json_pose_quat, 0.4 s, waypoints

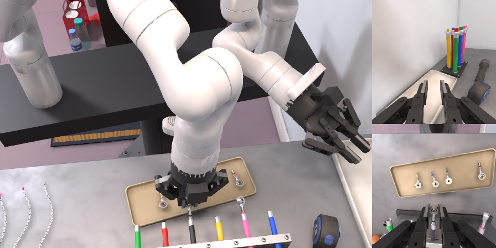R 530 -30 916, 3 -7 -100, 10 99 -7, 17. L 521 294 957, 81 52 -26, 51 -85 -14, 25. Camera 836 -104 1609, -56 13 -82, 23 97 -1
{"right": {"position": [0.530, -0.030, 0.916], "rotation": [0.019, 0.048, 0.998, -0.034], "gripper": 0.017}, "left": {"position": [0.521, 0.294, 0.957], "rotation": [0.215, -0.774, -0.168, -0.571], "gripper": 0.025}}

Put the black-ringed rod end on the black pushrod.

{"right": {"position": [0.530, -0.035, 0.916], "rotation": [0.027, 0.053, 0.996, 0.059], "gripper": 0.009}, "left": {"rotation": [0.215, -0.775, -0.168, -0.570]}}
